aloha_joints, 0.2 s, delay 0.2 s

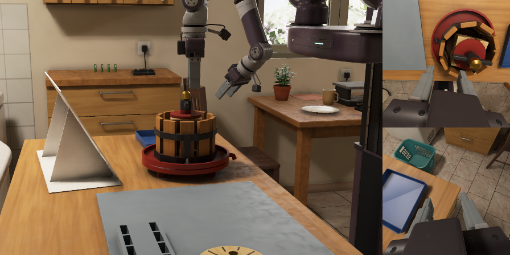R joints 55 35 65 103 0 -67 0, 243 -457 164, 38 -57 -73, -82 -57 1, 54. L joints -29 50 5 87 0 37 19, 470 -38 269, 0 0 -100, -18 -98 0, 46. Torso joints 961. Base. Camera 816 1304 465, -24 -94 -23, -97 24 1
[-0.499, 0.875, 0.094, 1.525, -0.001, 0.645, 0.324, 0.49, 0.964, 0.617, 1.136, 1.792, 0.008, -1.163, -0.006, 0.57, 0.961, 0.000, 0.000, 0.000]

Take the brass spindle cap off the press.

[-0.494, 0.870, 0.096, 1.531, 0.002, 0.640, 0.316, 0.49, 0.957, 0.614, 1.141, 1.797, 0.015, -1.170, -0.004, 0.57, 0.961, 0.007, -0.049, -0.018]
